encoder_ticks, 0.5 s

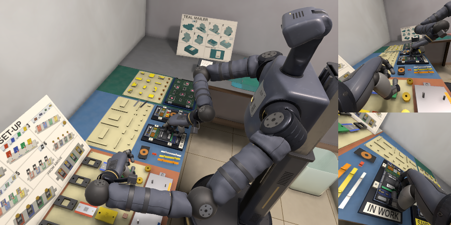R joints 64 10 -96 114 17 -106 105, 434 46 9, 16 0 -99, 98 -11 16, 6, tips 17 31 105, 18 61 108, 7 43 73, -10 40 63, -21 39 59. L joints 40 37 -9 58 102 -106 -54, 520 308 69, -34 -53 -78, -43 82 -38, 4, tips 18 -34 107, 18 -61 108, 6 -43 73, -10 -40 66, -21 -39 59. Torso joints 642. Base. Camera 330 800 790, 13 -75 -65, -96 -25 10
2771,2158,955,3344,2246,845,3241,6,17,31,105,18,61,108,7,43,73,-10,40,63,-21,39,59,2500,2469,1950,2707,3213,843,1435,4,18,-34,107,18,-61,108,6,-43,73,-10,-40,66,-21,-39,59,642,0,0,2048

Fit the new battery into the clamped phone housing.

2781,2157,967,3361,2255,832,3229,12,18,25,106,18,62,108,7,44,74,-10,40,66,-21,39,60,2500,2469,1950,2707,3213,843,1435,4,18,-34,106,18,-61,108,6,-44,73,-10,-40,66,-21,-40,59,642,0,0,2048
